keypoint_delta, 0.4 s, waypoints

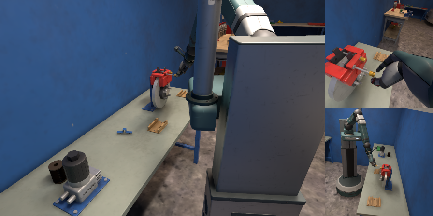R 96 405 1232, -53 84 10, 45 18 87, 11, tips 15 28 124, 15 66 126, 6 43 73. Base. Camera 671, -1 46 89, 100 1 0

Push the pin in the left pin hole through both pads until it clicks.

R495495481498499494502501502t500500500i500500500m500501501 B500500500
